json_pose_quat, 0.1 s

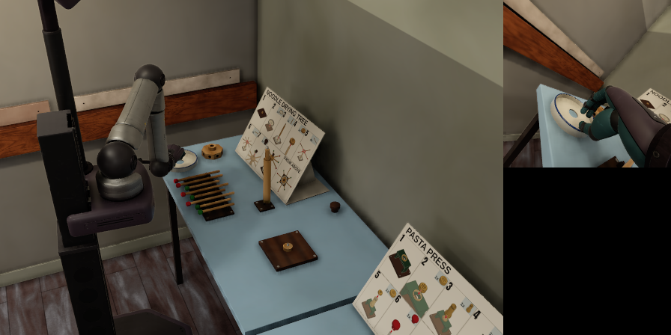R 300 472 819, 25 50 -83, 38 74 56, 13, tips 14 33 124, 23 61 125, 6 61 125, -10 40 66, -21 39 60. Base. Camera 14 -1545 2115, 24 80 -55, 96 -30 0
{"arm": {"position": [0.300, 0.472, 0.819], "rotation": [0.068, 0.223, 0.930, 0.284], "gripper": 0.013, "thumb": [0.014, 0.033, 0.124], "index": [0.023, 0.061, 0.125], "middle": [0.006, 0.061, 0.125], "ring": [-0.010, 0.040, 0.066], "little": [-0.021, 0.039, 0.060]}, "base": [0.000, 0.000, 0.000]}

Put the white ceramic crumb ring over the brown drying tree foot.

{"arm": {"position": [0.300, 0.473, 0.801], "thumb": [0.015, 0.033, 0.124], "ring": [-0.010, 0.040, 0.067]}}
